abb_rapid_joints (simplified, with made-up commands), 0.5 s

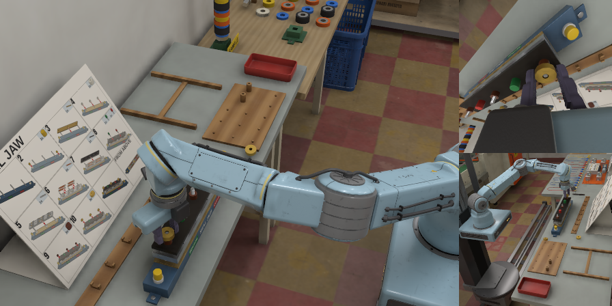R joints -59 69 -78 73 34 104 163, 612 286 113, 0 0 -100, 43 90 0, 30. Torso joints 505. Base. Camera 238 988 1003, 25 -71 -66, -94 -33 0
MoveAbsJ [-59.4,69.2,-78.5,72.7,34.1,103.8,162.9], v10, fine, tool0;
g_MoveTo 29.8;
Set_torso [505.0];
Set_base [0.0,0.0,0.0];

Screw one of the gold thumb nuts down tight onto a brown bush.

MoveAbsJ [-54.2,62.3,-63.4,69.2,25.9,93.5,120.2], v150, fine, tool0;
g_MoveTo 34.1;
Set_base [0.0,0.1,0.0];
